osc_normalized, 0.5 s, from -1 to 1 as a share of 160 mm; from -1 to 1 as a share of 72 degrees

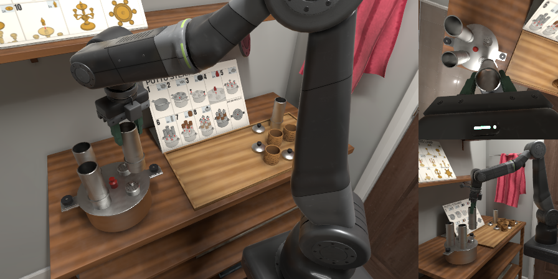R 432 336 303, 13 7 -99, 48 -87 1, 50. Base. Camera -124 322 703, 73 -27 -63, -35 -94 -1

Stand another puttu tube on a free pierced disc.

[-0.048, 0.152, -0.222, 0.000, 0.000, 0.000, 0.35, 0.000, 0.000, 0.000]
